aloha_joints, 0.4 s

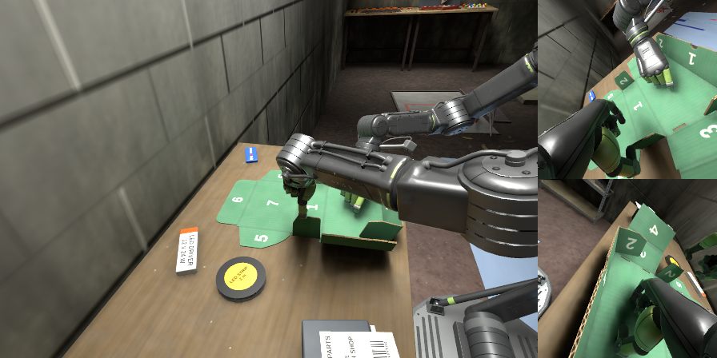R joints 35 21 -45 88 61 -71 -41, 458 -37 799, 1 -1 -100, 19 98 -1, 26, tips 16 18 107, 16 76 107, 6 44 74, -10 40 66, -21 39 59. L joints 79 29 -93 61 115 -54 -62, 586 111 894, 6 2 -100, -15 99 1, 26, tips 16 -18 107, 16 -75 108, 7 -44 74, -10 -40 66, -22 -39 60. Torso joints 443. Base. Camera 471 654 1356, 28 -78 -56, -95 -30 -6
[1.387, 0.501, -1.615, 1.072, 2.013, -0.951, -1.077, 0.27, 0.016, -0.018, 0.107, 0.016, -0.075, 0.108, 0.007, -0.044, 0.074, -0.010, -0.040, 0.066, -0.022, -0.039, 0.060, 0.602, 0.371, -0.779, 1.533, 1.066, -1.232, -0.711, 0.28, 0.016, 0.018, 0.107, 0.016, 0.076, 0.107, 0.006, 0.044, 0.074, -0.010, 0.040, 0.066, -0.021, 0.039, 0.059, 0.443, 0.000, 0.000, 0.000]

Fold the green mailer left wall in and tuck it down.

[1.327, 0.434, -1.625, 0.936, 2.070, -0.946, -1.177, 0.27, 0.016, -0.019, 0.107, 0.016, -0.076, 0.108, 0.007, -0.044, 0.073, -0.010, -0.040, 0.066, -0.022, -0.039, 0.060, 0.594, 0.363, -0.790, 1.496, 1.057, -1.220, -0.729, 0.39, 0.016, 0.014, 0.108, 0.013, 0.088, 0.112, 0.006, 0.044, 0.075, -0.010, 0.040, 0.066, -0.021, 0.039, 0.059, 0.443, 0.000, 0.000, 0.000]
